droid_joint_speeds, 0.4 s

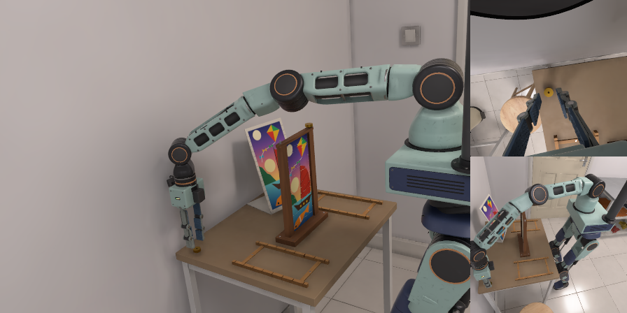R joints -12 86 36 40 -42 62 31, 650 274 51, 1 0 -100, 12 -99 0, 39. Torso joints 419. Base. Camera -257 1105 703, 61 -72 -32, -78 -61 -12

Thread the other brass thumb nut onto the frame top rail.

[-0.07, 0.18, -0.02, -0.23, 0.02, 0.01, -0.06, 1.00, 0.000, 0.000, 0.000, 0.000]
